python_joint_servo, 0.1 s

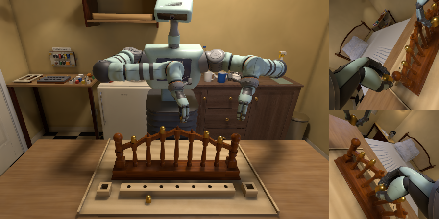R joints 91 37 -70 112 85 -101 111, 472 21 236, 1 1 -100, 97 26 1, 13, tips 12 25 105, 20 51 106, 5 51 105. L joints 61 76 -39 117 96 -83 59, 503 242 264, 0 0 -100, -94 34 0, 14, tips 13 -26 105, 20 -53 105, 5 -52 105. Torso joints 249. Base. Camera 1186 -63 611, -91 1 -42, 1 100 1
right.servo_j([1.585, 0.654, -1.217, 1.954, 1.486, -1.764, 1.935])
right.gripper.move(0.013)
right.move_thumb(0.012, 0.025, 0.105)
right.move_index(0.020, 0.051, 0.106)
right.move_middle(0.005, 0.051, 0.105)
left.servo_j([1.061, 1.334, -0.681, 2.044, 1.683, -1.451, 1.033])
left.gripper.move(0.014)
left.move_thumb(0.013, -0.026, 0.105)
left.move_index(0.020, -0.053, 0.105)
left.move_middle(0.005, -0.052, 0.105)
torso.move(0.249)
base.move(0.000, 0.000, 0.000)

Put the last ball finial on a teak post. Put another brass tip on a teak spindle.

right.servo_j([1.588, 0.778, -1.166, 1.966, 1.552, -1.745, 1.840])
right.gripper.move(0.000)
right.move_thumb(0.014, 0.037, 0.102)
right.move_index(0.019, 0.044, 0.104)
right.move_middle(0.005, 0.046, 0.103)
left.servo_j([1.209, 1.205, -0.761, 2.020, 1.681, -1.569, 1.181])
left.gripper.move(0.000)
left.move_thumb(0.014, -0.037, 0.102)
left.move_index(0.019, -0.047, 0.104)
left.move_middle(0.005, -0.047, 0.103)
